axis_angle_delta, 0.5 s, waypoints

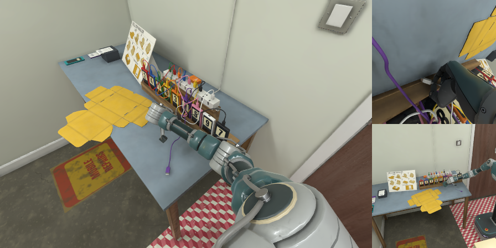R 601 -441 836, -11 -91 -41, 76 19 -63, 0, tips 17 37 106, 19 52 108, 7 44 63, -10 41 57, -22 41 51. Base. Head -41 46. Camera 114 -57 1444, 52 -45 -72, -66 -75 0

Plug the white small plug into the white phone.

position: 0.0 1.2 0.6; thumb: 0.1 0.4 -0.1; index: 0.1 -0.5 -0.3; middle: 0.0 0.0 0.0; ring: 0.0 0.2 -0.1; little: 0.0 0.1 0.0
base: 0.0 0.0 0.0
